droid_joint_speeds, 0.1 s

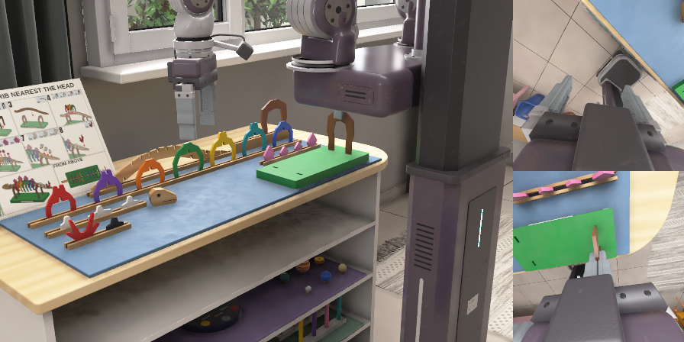R joints 11 24 45 109 -2 1 -9, 328 -242 876, 1 0 -100, 0 -100 0, 5. L joints 73 7 24 127 1 21 -44, 137 438 1007, 0 -1 -100, 49 -87 1, 94. Torso joints 775. Base. Camera -695 1147 1280, 66 -68 -31, -72 -69 -2

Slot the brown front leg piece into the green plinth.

[0.01, 0.11, -0.03, -0.05, 0.14, -0.04, -0.15, 1.00, 0.00, 0.00, 0.00, 0.00, 0.00, 0.00, 0.00, 0.00, 0.000, 0.000, 0.000, 0.00]
